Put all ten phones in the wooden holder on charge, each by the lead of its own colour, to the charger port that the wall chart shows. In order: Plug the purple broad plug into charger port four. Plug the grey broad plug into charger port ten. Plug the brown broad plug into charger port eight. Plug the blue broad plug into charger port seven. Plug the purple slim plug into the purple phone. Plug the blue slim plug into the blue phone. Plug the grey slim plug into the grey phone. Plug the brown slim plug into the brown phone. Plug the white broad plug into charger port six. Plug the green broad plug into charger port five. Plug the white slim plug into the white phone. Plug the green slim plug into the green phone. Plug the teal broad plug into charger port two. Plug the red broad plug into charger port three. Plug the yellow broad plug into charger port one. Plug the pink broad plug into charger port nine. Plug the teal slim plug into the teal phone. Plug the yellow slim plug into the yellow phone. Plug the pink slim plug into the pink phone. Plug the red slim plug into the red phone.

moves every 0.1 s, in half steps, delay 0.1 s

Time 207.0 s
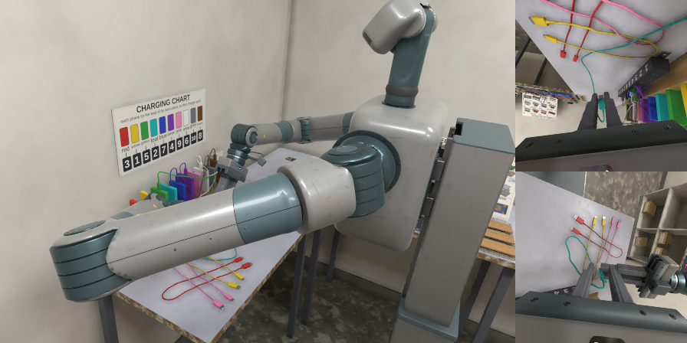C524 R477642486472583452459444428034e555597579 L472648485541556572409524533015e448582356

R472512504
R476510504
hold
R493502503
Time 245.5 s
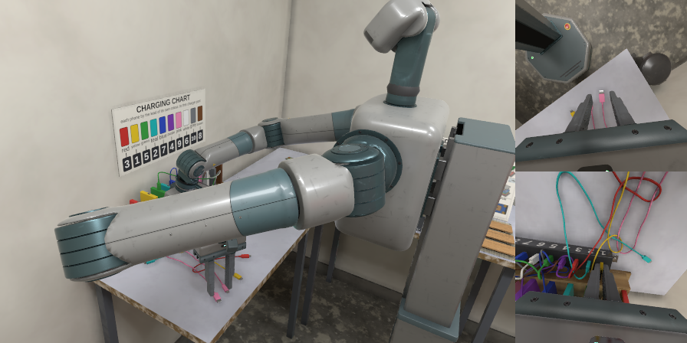C524 R440666503473595515450499413007e522592548 L486669434501600500416501446042e446580363

hold
hold
hold
hold
R503496499500500500511 L502508501499502502486
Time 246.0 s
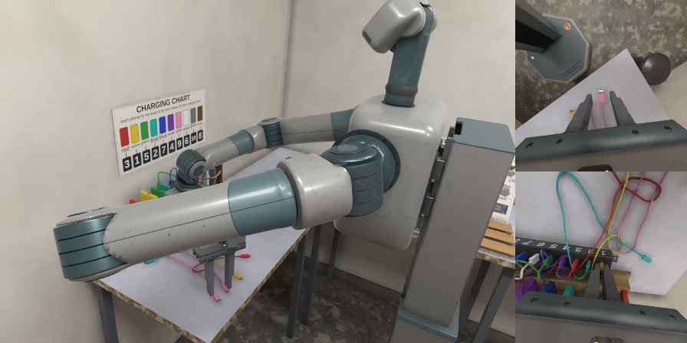C524 R440666503473595514450499413007e522592549 L486668434501600500416501446042e446580363

R503494499 L502520501499504502500
R505486499 L502538501499506502500
R509472496 L503550502499506502500
R519450492e499482509 L503550502500506500500
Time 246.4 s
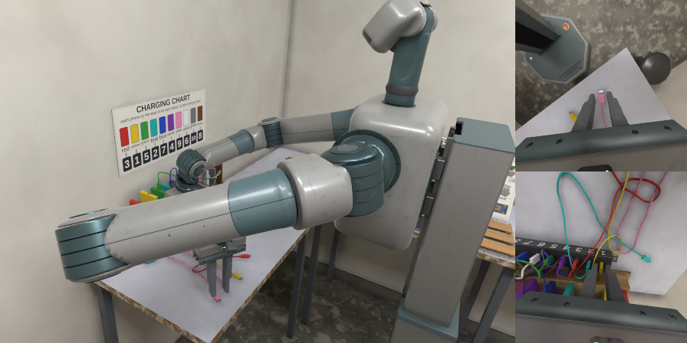C524 R440665502473595514450499413018e522591549 L486671435500600500415500447028e446582364

R530428485e501474514 L502542501
R549410476 L503528499
R567402466500500500508 L503514499
R583402459497500498500
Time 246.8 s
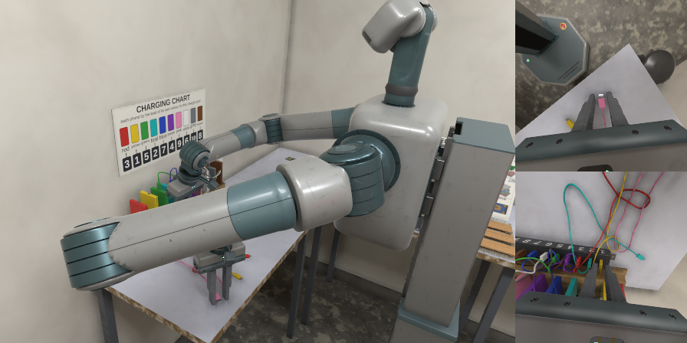C524 R444656500473595514450499413018e522587551 L486678435500600500414500450028e447586364

R593414458492500498500 L502502501499500502472
R591434469484498500500
R586456482477496500500 L502498501
R578472491469496500500 L503486502
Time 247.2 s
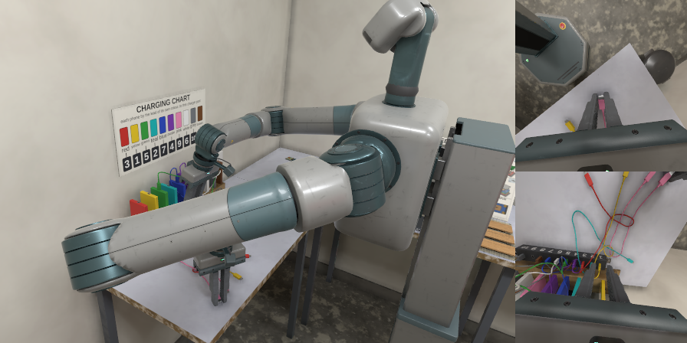C524 R457642494473596511450496413026e524582556 L486679435500600500414500450015e447587365

R574482498465496500500 L502472504502502501500
R572486501462496501500 L501450514507506497500
R572488501462494501500 L495432532516512493500e494450480
R572488501462494501500 L490424567530526485500
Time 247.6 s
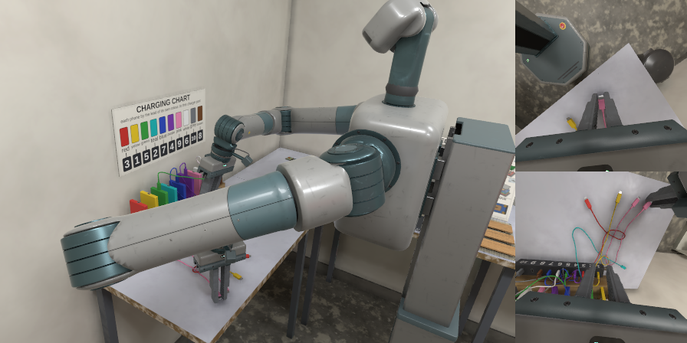C524 R468638493472596494452481414026e534585567 L486676435500600500413500451015e447585364

R569486502462494501500 L484424600545538480500
R569486502462494501500 L477428628561548476500
R568486504461494502500 L473428645572554478500
R563488503464496502500 L470430650579554482500
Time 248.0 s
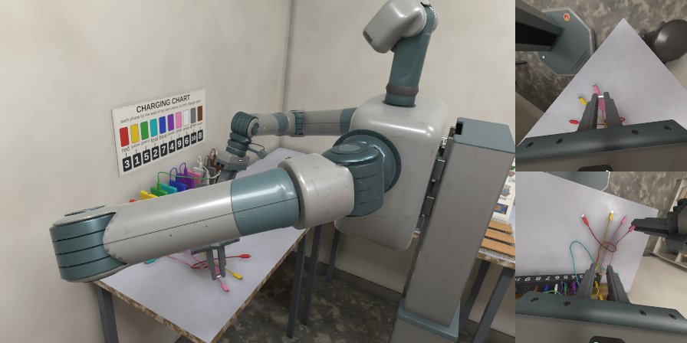C524 R479637493472592474455463419026e549590577 L484665448511598519407517468015e446577359

R557490502467496501500 L469428649583552487500e508510484
R539498500473496502500 L468430646584546492500
R518508501478496501500 L468434642583540494500e512566507
R494518499 L474448629574532498500e514586520
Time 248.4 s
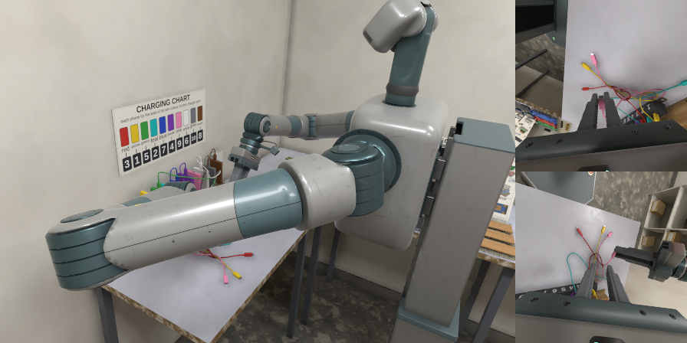C524 R488635494472586457458448426026e563595584 L480654471530581550405531507015e447578356

R475528499 L485466610558522500500e514590532
R468526499 L496484580539514500500e509568531
R473522498 L505498550
R482514499 L508502526
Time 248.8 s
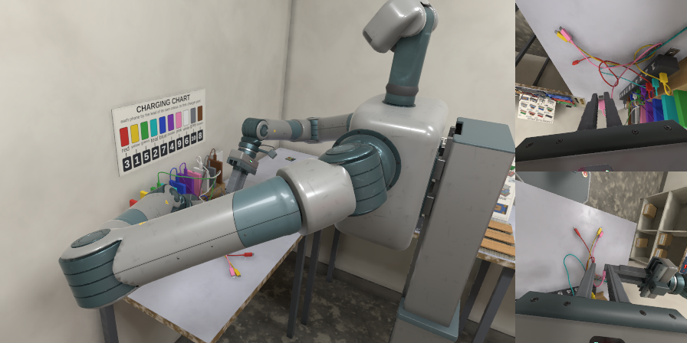C524 R486639494472583451459444428026e565598583 L476648490540560569409526531015e449590360

L507502511504500500500
hold
hold
hold
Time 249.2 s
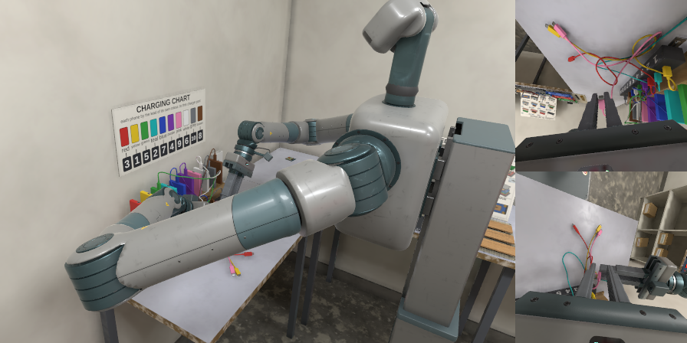C524 R483641494472583451459444428026e564599582 L477648493541557571409524533015e449592361

hold
hold
R497500501
R492504502
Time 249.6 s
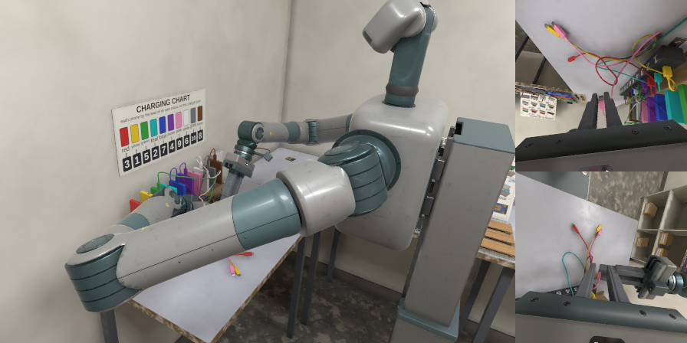C524 R483641494472583451458444428026e564599582 L477648493541557571409524533015e449593361

R481508505
R474512508
R470514508
R473514507
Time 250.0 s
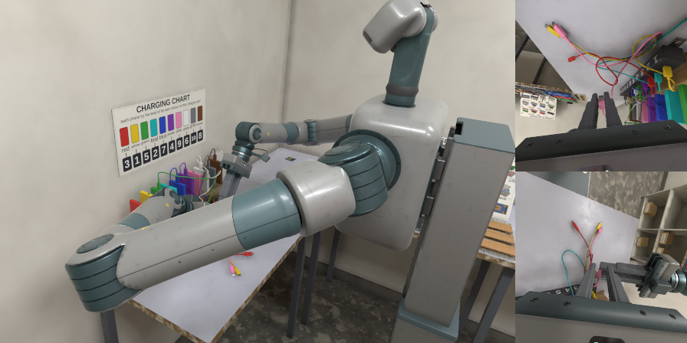C524 R480642494472583451458444428026e563600582 L477648493541557571409524533015e449593361

R479510504
R486506503
hold
hold
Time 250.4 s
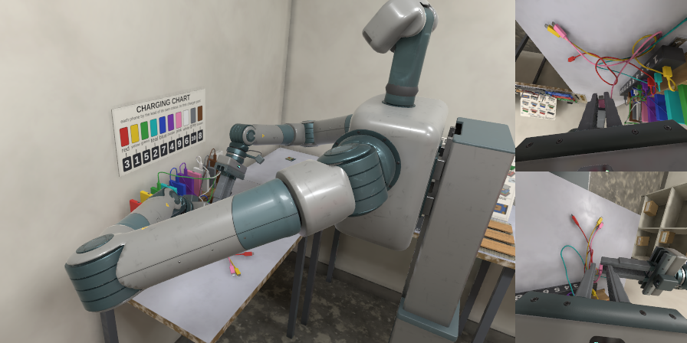C524 R476644495473583451459444428026e561601580 L477648493541557571409524533015e449593362

hold
R502498501499500502474
hold
hold
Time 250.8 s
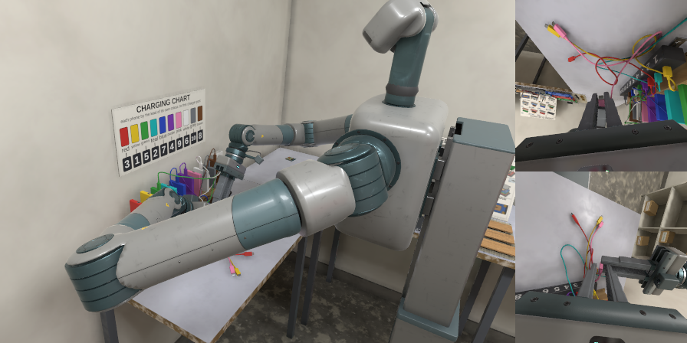C524 R476644495472583451459444428008e561601580 L477648493541557571409524533015e449593362

R501498498
hold
hold
hold
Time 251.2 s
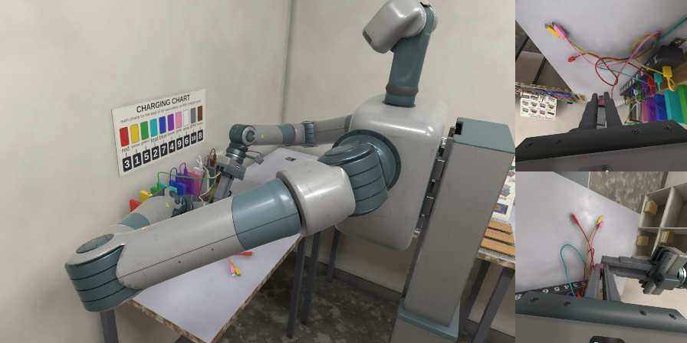C524 R476645495472583451459444428007e561601580 L477648493541557571409524533015e449592361

hold
hold
R501498498
hold
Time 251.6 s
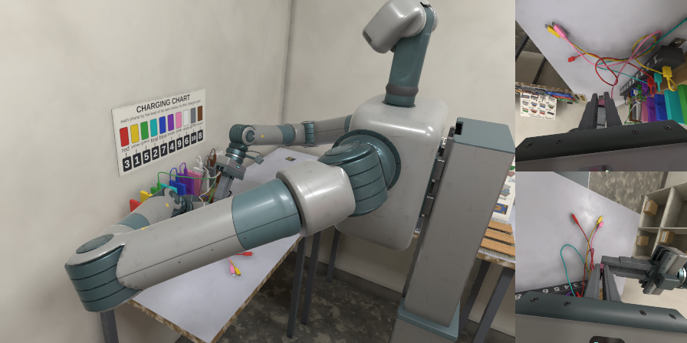C524 R476645495472583451459444428007e561601580 L477648493541557571409524533015e449592361

hold
hold
L504498500500500500515
hold
hold
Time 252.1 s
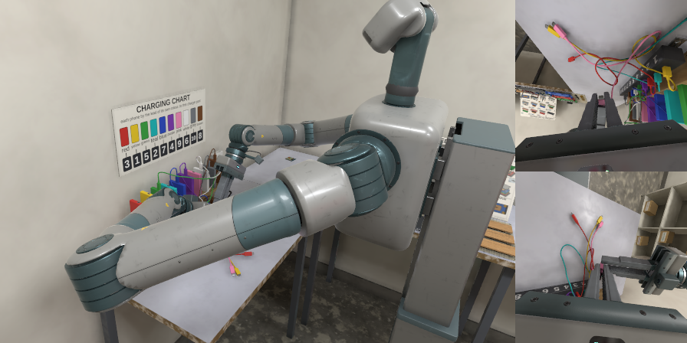C524 R476644495472583451459444428007e561601580 L477648493541557571409524533029e449592361

hold
R503498499 L498496492
L489490479499500502500
R503500507503502499500 L470488461495504509500
R501502517507502500500 L447492445486508520500
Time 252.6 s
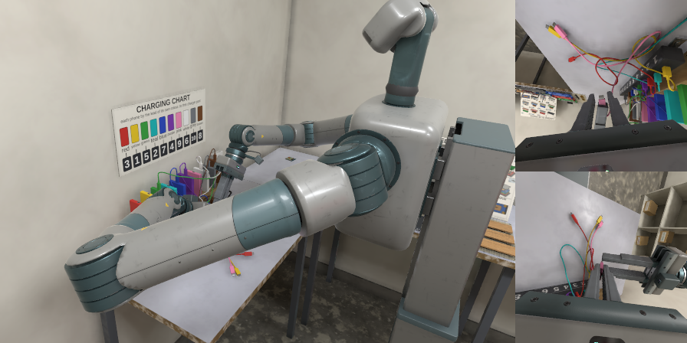C524 R476645495472582451459443428007e561601580 L476648492541557571409524533030e450592360

R501506545518504501500 L420506438477518535500
R501512584532506505500 L396524444463526550500
R501518627547508507500 L377538452452534560500
R500522659558512509500 L369546458444542566500
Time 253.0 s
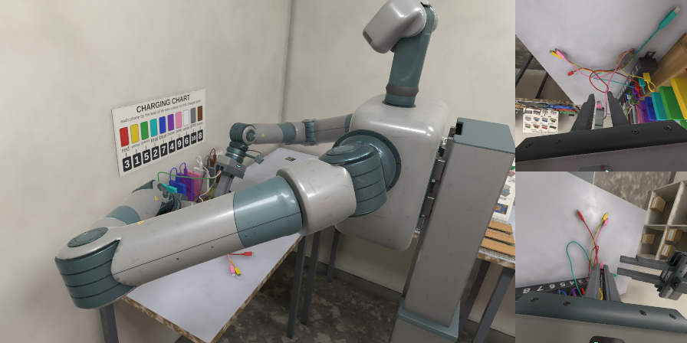C524 R475646501470586458458449425007e562599582 L465649483536569562409514538030e448585358

R498524678564514510500 L361548459439546566500e464428618
R498524686568514511500 L359546459436550564500
R497522683567514510500 L363544460438546556512
R498522669562512509500 L377544463444542546500
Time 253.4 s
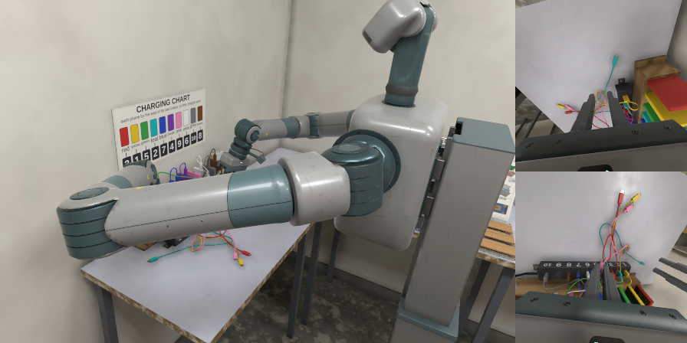C524 R475650527464593489455472415007e566593586 L444657477519593530418498558030e443575374

R496526642553510509500 L403546472456532534500
R494534604538508507500 L434548481470520522500
R491540565523506504500 L464542490
R491540534512502503500 L485530493
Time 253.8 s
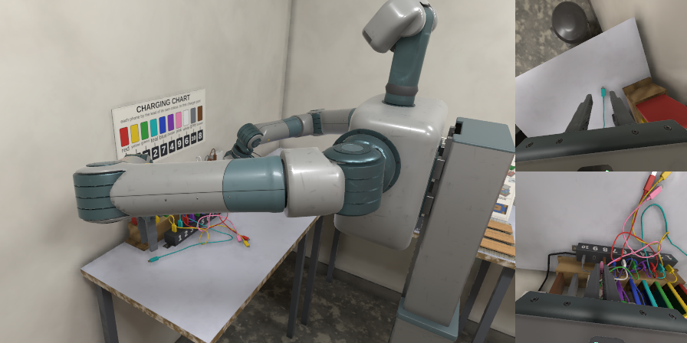C524 R474654551460590518451496413007e570591588 L427664472503600503431500573042e441572389

R493532515 L495514497498502503500
R495520504
hold
L503500499
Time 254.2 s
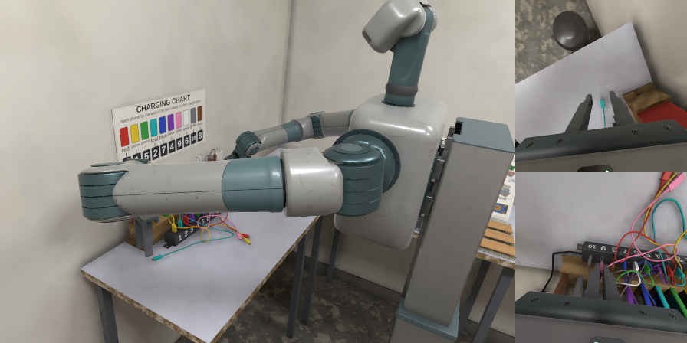C524 R472660555459588524450500413007e570593588 L425668471500600500433500574042e441573392

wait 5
L501498498
hold
hold
R499510502
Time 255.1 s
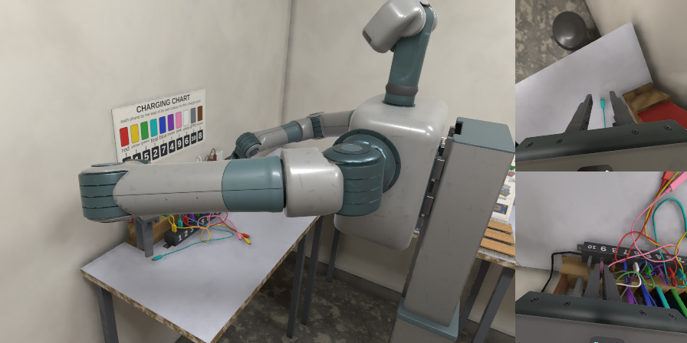C524 R472661556459588523450500413007e570594587 L425668471500600500433500574042e441573392

R498520503
R499524502
R500518500 L501498498
R503510499
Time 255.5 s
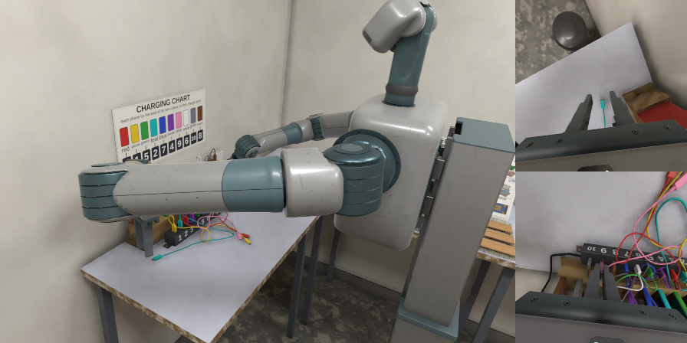C524 R472664556459588523450500413007e570595587 L425668471500600500433500574042e441573392

R505504499
R507502497
R506502494
R507502497499502495500
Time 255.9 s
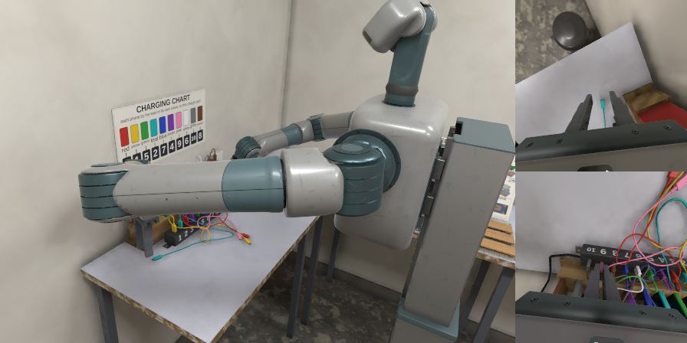C524 R472664556459588524450500413007e570596587 L425668471500600500433500574042e441573392

R507502497495500490500
R503504499489500479500
R500506500484500472500
R499508502484500472500
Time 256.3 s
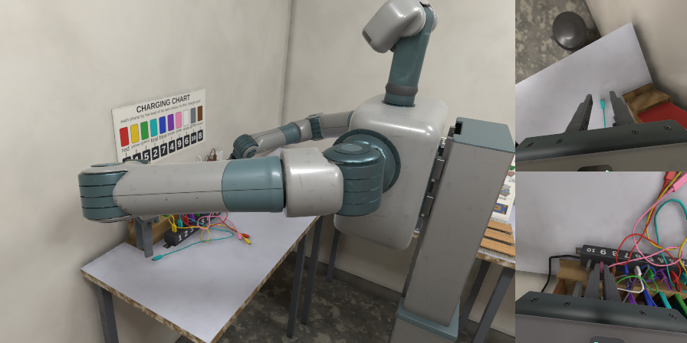C524 R472664556466592520450500413007e567594586 L425668471500600500433500574042e441573392

R497508501487500478500
R500508500
R500506500497500493500
R503506499
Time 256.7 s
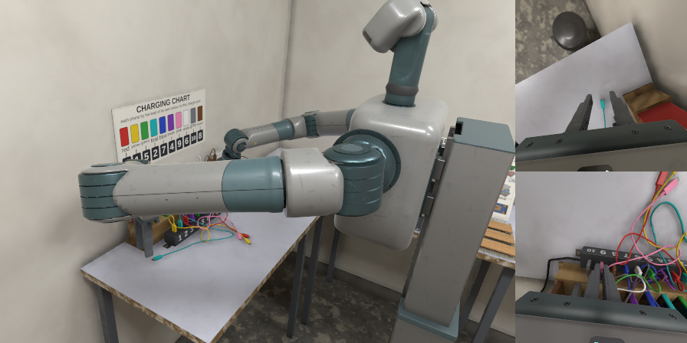C524 R471665556474595515450500414007e564592585 L425668471500600500433500574042e441573392

hold
R503506499
hold
R503508499
R503512499
R502520501
R502526501
R502530501
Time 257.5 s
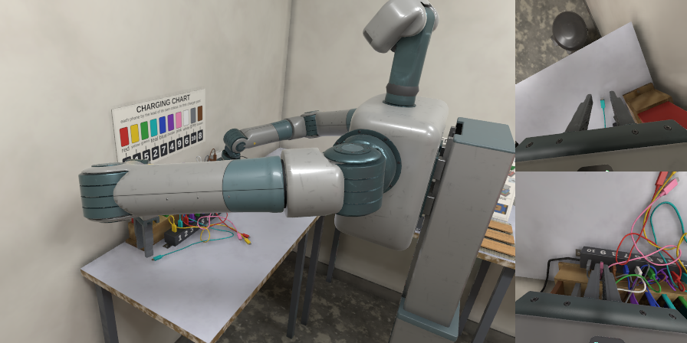C524 R471665556475596515450500414007e564592585 L425668471500600500433500574042e441573392

R502526501
R503520499
R503510499
R503498499
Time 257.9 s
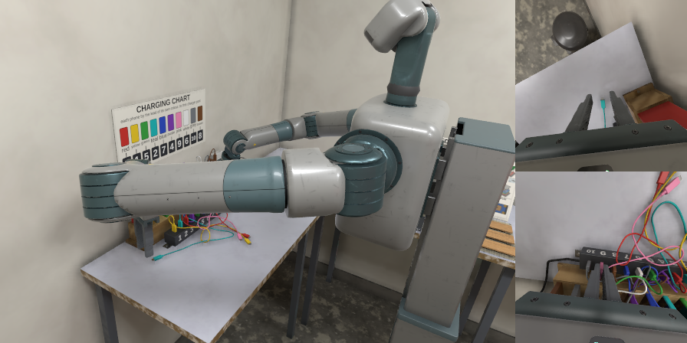C524 R471666556474596515450500414007e563593585 L425668471500600500433500574042e441573392

R503496499
hold
hold
hold
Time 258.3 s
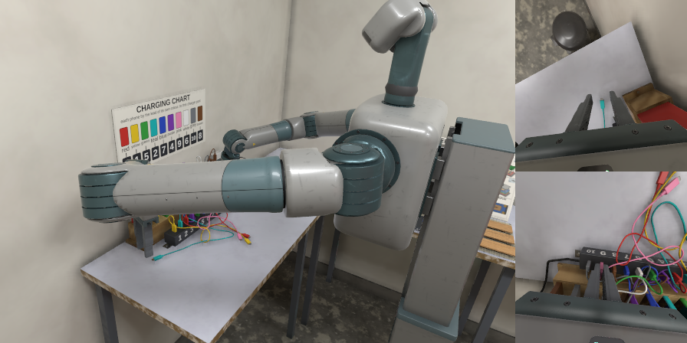C524 R471666556475596514450500414007e563592585 L425668471500600500433500574042e441573392

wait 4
R503494499
hold
hold
R503494499500500500511 L510504503500502500482
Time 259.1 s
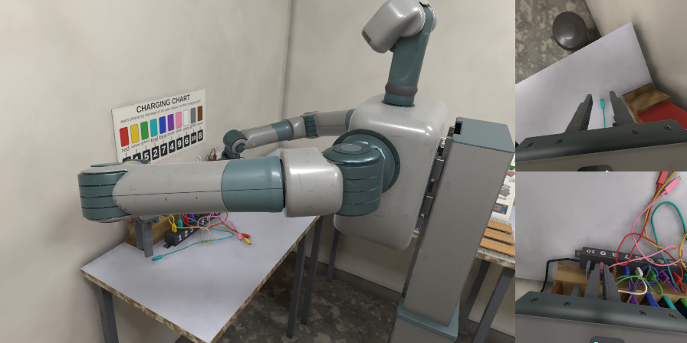C524 R471666556475596514450500414007e564592585 L425668471500600500433500574042e441573392

R503492499 L517512510500504500500
R505484499 L525528517500508500500
R509474496 L525542520499508502500
R517450491 L520550514
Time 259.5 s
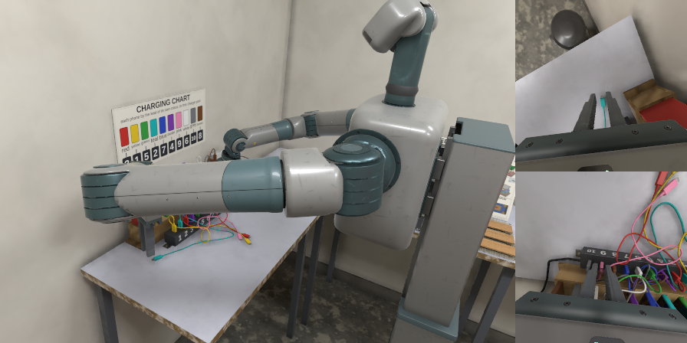C524 R472665556475596514450500414018e564592585 L428671473500600500435500576024e442574393

R526428483 L514548508
R545410471 L508536502500502500500
R564400459500500500508 L504522500
R575404445497500498500
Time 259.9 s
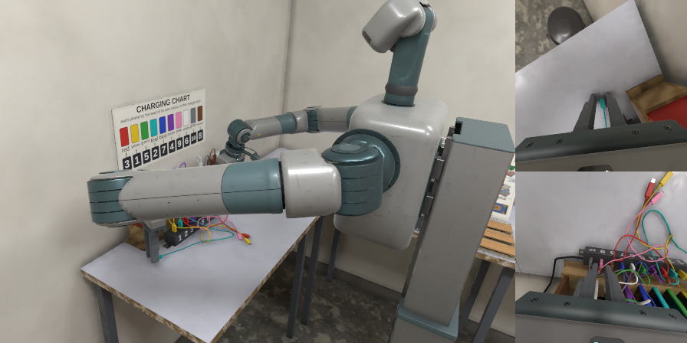C524 R476654554475596514450500414018e565588587 L429678475500600499436500577024e443579396

R573410429491500499500 L503504499502500501476
R553432415482498499500
R528450403475496499500 L501498498
R505466391468496499500 L501486498500500500500
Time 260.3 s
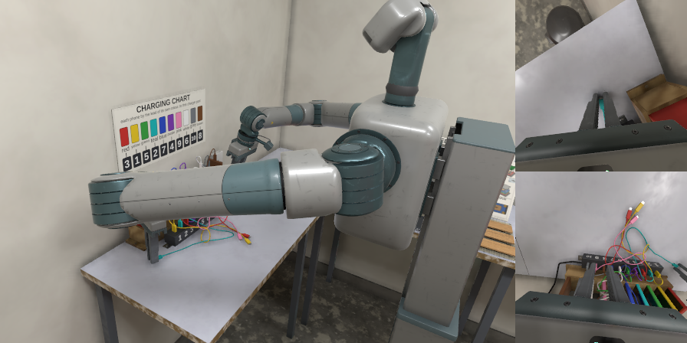C524 R486640541474596507450493413026e569582590 L430679475500600500437500577012e443580397

R492476385464494502500 L503472499
R486480384461494502500 L509448501507496497500
R485480386461494502500 L522430506515488490500
R483478385460494504500 L544418512528476480500e495474431
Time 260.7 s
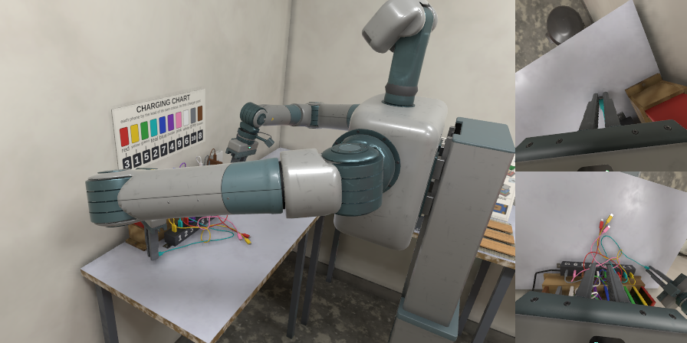C524 R485637523474596488453476415026e565585588 L430673475501600503435499576012e442577394

R484476383460496504500 L565414520541466466500
R484478383460496504500 L583416524553456455500
R483476385462496505500 L595414529559450445500
R482482391463494503500 L599414529560450438500
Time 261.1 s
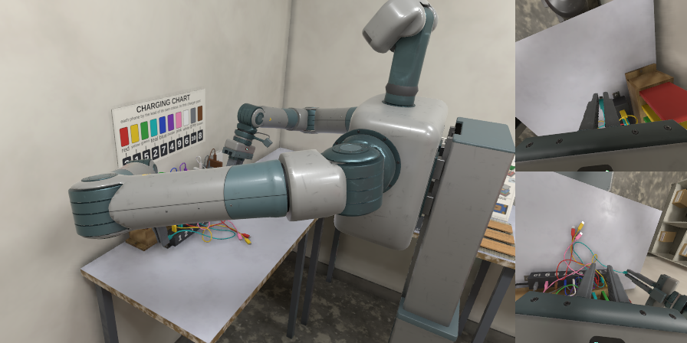C524 R482634507473591470455460420026e562588585 L440662478515596524422496563012e442575383

R477484402467494504500 L599410529559450433500
R473498425473496502500 L595416532553456431500
R464510448482498503500 L588424532549462434500
R459522471 L574448535537472446500
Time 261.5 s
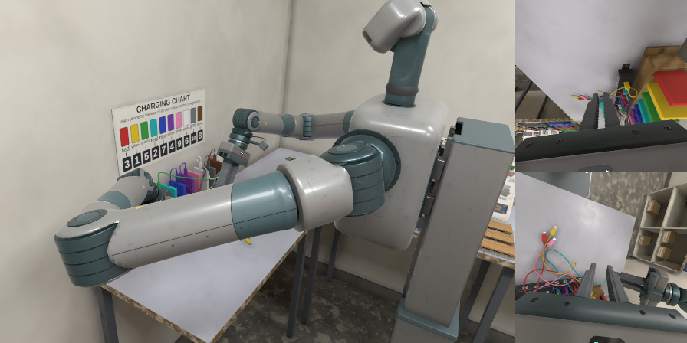C524 R478632493472584454458446427026e557594581 L455649483534575557409510541012e446582363

R460528485 L557470534525480462500
R468524495 L538488530516488477500
R479518499 L524498519
R490508501 L513500510
